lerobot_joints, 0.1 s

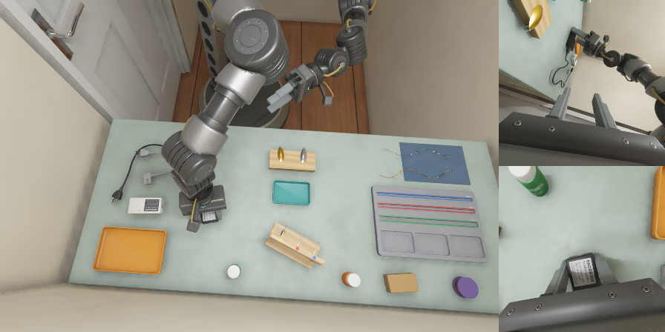R joints 89 7 114 80 57 -12 -146, 542 -590 17, 26 -15 -95, -52 -85 0, 45. L joints 41 -4 -56 81 -43 1 128, 436 -264 135, -9 -99 -14, 3 -14 99, 40. Torso joints 719. Camera 692 -581 753, -25 23 -94, 66 75 1
{"right_j1.pos": 89.0, "right_j2.pos": 7.0, "right_j3.pos": 114.3, "right_j4.pos": 80.4, "right_j5.pos": 56.5, "right_j6.pos": -11.7, "right_j7.pos": -146.1, "right_grip.pos": 41, "left_j1.pos": 41.4, "left_j2.pos": -3.9, "left_j3.pos": -56.2, "left_j4.pos": 80.6, "left_j5.pos": -42.6, "left_j6.pos": 0.6, "left_j7.pos": 127.8, "left_grip.pos": 37, "t1.pos": 719.2}

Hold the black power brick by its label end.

{"right_j1.pos": 88.9, "right_j2.pos": 6.9, "right_j3.pos": 114.3, "right_j4.pos": 80.3, "right_j5.pos": 56.4, "right_j6.pos": -11.8, "right_j7.pos": -146.0, "right_grip.pos": 32, "left_j1.pos": 41.4, "left_j2.pos": -4.0, "left_j3.pos": -56.2, "left_j4.pos": 80.5, "left_j5.pos": -42.6, "left_j6.pos": 0.6, "left_j7.pos": 127.8, "left_grip.pos": 37, "t1.pos": 719.1}
